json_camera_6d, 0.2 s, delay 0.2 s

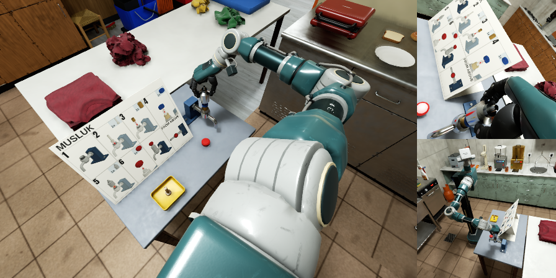R -16 -181 728, 1 53 85, -100 2 0, 34, tips 15 22 124, 24 72 125, 6 70 125, -10 43 56, -22 42 51. Base. Head -57 57. Camera 729, 0 -54 -84
{"arm": {"position": [-0.016, -0.181, 0.728], "rotation": [0.012, 0.846, -0.533, -1.000, 0.017, 0.004], "gripper": 0.034, "thumb": [0.015, 0.022, 0.124], "index": [0.024, 0.072, 0.125], "middle": [0.006, 0.070, 0.125], "ring": [-0.010, 0.043, 0.056], "little": [-0.022, 0.042, 0.051]}, "base": [0.000, 0.000, 0.000], "head": [-0.999, 0.998]}

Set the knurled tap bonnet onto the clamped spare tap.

{"arm": {"position": [-0.019, -0.180, 0.731], "rotation": [0.459, 0.744, -0.485, -0.888, 0.393, -0.237], "gripper": 0.019, "thumb": [0.017, 0.038, 0.120], "index": [0.023, 0.063, 0.123], "middle": [0.006, 0.063, 0.123], "ring": [-0.010, 0.043, 0.056], "little": [-0.022, 0.042, 0.050]}, "base": [0.000, 0.000, 0.000], "head": [-0.999, 0.997]}
